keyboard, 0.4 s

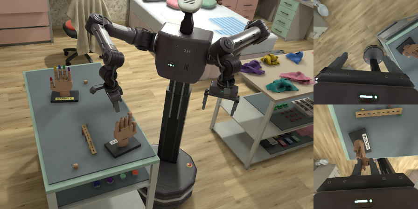R -113 880 1153, 19 98 10, -44 0 90, 23. L 333 712 979, 0 100 0, -97 0 26, 110. Base. Camera 1978, 6 59 81, 99 -10 0

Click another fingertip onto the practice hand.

R> d46 r4 s3 i1 q11 l2 x23 L> d1
